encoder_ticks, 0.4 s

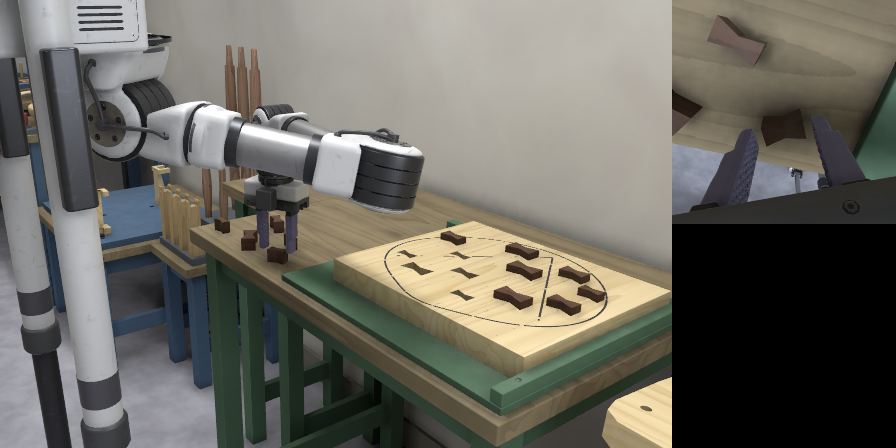R joints 53 81 -98 140 -102 92 60, 531 98 37, -1 0 -100, 46 -89 0, 46. Torso joints 636. Base. Camera -82 -927 485, 56 76 -33, 81 -59 0
2646,2965,937,3639,893,3099,2735,46,636,0,0,2048

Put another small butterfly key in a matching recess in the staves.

2648,2961,921,3637,878,3092,2731,0,636,0,0,2048
